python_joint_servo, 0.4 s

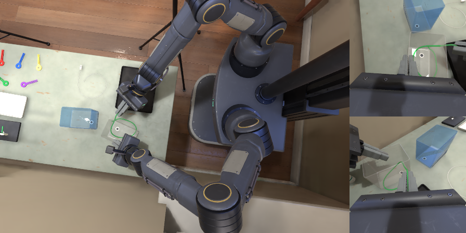R joints -35 56 -9 96 140 20 18, 555 165 80, 52 66 -53, 78 -62 0, 3. L joints 28 29 13 110 12 3 126, 554 287 64, 63 -19 -75, -28 -96 0, 2. Torso joints 421. Camera 327 239 967, 1 -10 -100, -99 -14 0
right.servo_j([-0.606, 0.981, -0.160, 1.680, 2.450, 0.354, 0.307])
right.gripper.move(0.003)
left.servo_j([0.489, 0.507, 0.231, 1.919, 0.203, 0.047, 2.207])
left.gripper.move(0.002)
torso.move(0.421)

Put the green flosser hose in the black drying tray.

right.servo_j([-0.521, 0.888, 0.023, 1.591, 2.290, 0.130, 0.405])
right.gripper.move(0.000)
left.servo_j([0.489, 0.512, 0.228, 1.919, 0.204, 0.037, 2.207])
left.gripper.move(0.000)
